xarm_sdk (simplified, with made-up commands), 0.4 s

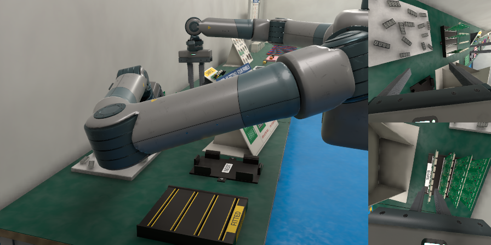R 688 -416 163, -6 -1 -100, 98 16 -6, 30. L 620 -5 134, 11 -70 -71, 11 -70 71, 128. Base. Camera 27 980 516, 44 -85 -30, -89 -46 1
right.set_servo_cartesian([687.6, -416.3, 162.6, -176.4, 0.0, 99.3])
right.set_gripper_position(199)
left.set_servo_cartesian([620.4, -4.5, 134.2, 135.1, 0.0, 9.2])
left.set_gripper_position(850)
base.move(0.0, 0.0, 0.0)

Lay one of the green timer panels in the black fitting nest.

right.set_servo_cartesian([689.2, -414.9, 140.0, -176.4, 0.0, 99.3])
base.move(-0.1, 0.0, 0.0)
